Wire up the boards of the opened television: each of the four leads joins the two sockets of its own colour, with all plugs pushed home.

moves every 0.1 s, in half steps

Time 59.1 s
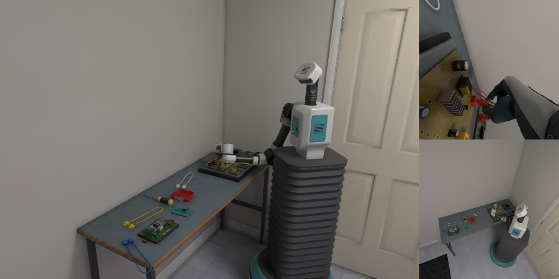C518 R518698763525565572417476551001t515536624i516558626m507545562r490543556l478541551e604685721

R502496500
hold
hold
hold
R503500514502496502500
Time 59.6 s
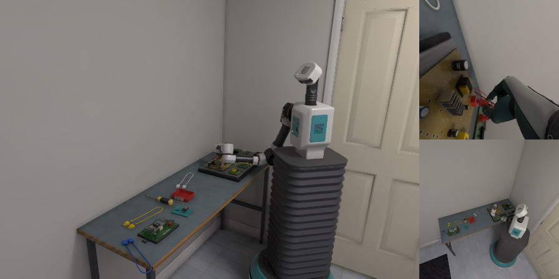C518 R518698763525565572417476551001t515536624i516558626m507545562r490543556l478541551e604685722

R504506528505492503500
R505508538505492503500
R503508538503494503500
R502506536
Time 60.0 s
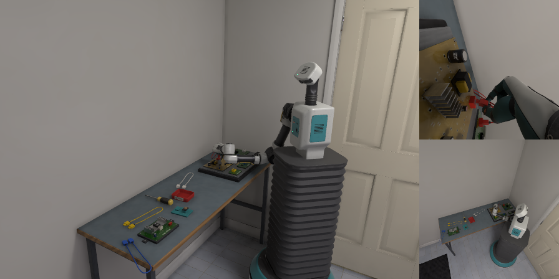C518 R518700771520564574415473546001t515536624i516558626m507545562r490543556l478541551e607685728

R503506530
R504502518
R506502507
R508500498
